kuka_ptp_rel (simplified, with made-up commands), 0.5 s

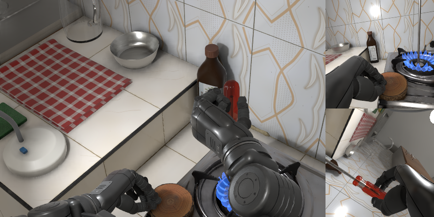R joints 87 5 -63 42 -70 23 46, 785 54 275, 98 20 -5, -21 98 -6, 17, tips 16 31 124, 24 63 125, 6 63 125, -10 43 56, -22 41 51. L joints 61 38 -65 85 14 -39 91, 690 167 31, 49 -42 -76, -87 -32 -38, 0, tips 14 -42 123, 22 -51 126, 4 -50 125, -13 -51 122, -28 -53 109. Torso joints 265. Base. Camera 250 -223 812, 58 45 -67, 57 -82 -6

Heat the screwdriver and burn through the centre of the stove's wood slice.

R: GRIP(2.3)
R: SET_thumb({thumb_x -1.2, thumb_y -0.1, thumb_z 0.0})
